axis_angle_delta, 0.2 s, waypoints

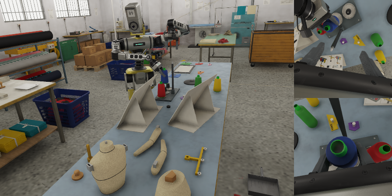R 513 152 184, 36 60 -71, 86 -51 0, 58. L 467 231 398, 18 -6 -98, -24 96 -11, 88. Base. Camera 2317 -311 712, -92 15 -37, 18 98 -6

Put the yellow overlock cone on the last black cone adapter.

right position: 0.6 -0.3 -0.5; rotation: -0.01 -0.29 -0.96 1.1; gripper: 4.7
left position: 0.3 3.0 -0.3; rotation: -0.34 -0.01 0.94 19.7
base: 0.0 0.0 0.0
